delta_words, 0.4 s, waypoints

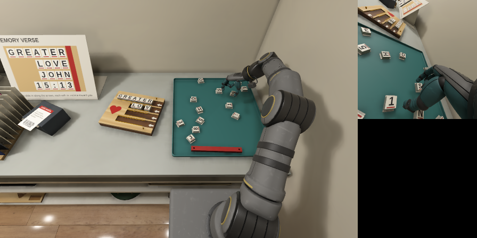R 240 554 588, -4 100 -5, -76 1 66, 34, tips 13 7 104, 13 71 105, 5 36 62. Base. Head 0 53. Camera 634, 0 79 61, 100 0 0

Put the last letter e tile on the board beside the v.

R right 81 down 2 away 61 tipaway 7 cw 33 tipright 11 open 1t500499500i500501501m500500500 B500500500
